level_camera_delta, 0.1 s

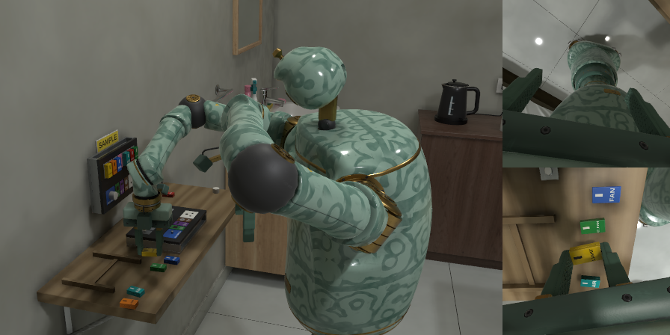R -243 650 1157, 0 100 0, 100 0 -7, 37. L -6 455 928, 0 100 0, -15 0 99, 110. Base. Camera 1567, 1 35 94, 100 -2 0

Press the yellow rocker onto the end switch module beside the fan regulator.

R483495559501509500489 L500500501500500500500 B500500500
